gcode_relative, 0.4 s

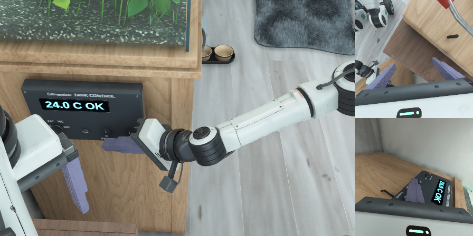R 686 189 596, 82 37 -44, 33 33 88, 0. L 462 432 833, 0 0 -100, 0 100 0, 128. Camera 184 447 1294, 49 -46 -74, -68 -74 1

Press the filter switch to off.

T1 G91 G1 X14.3 Y-6.3 Z-4.8 A0.0 B0.0 C0.0 S0.1
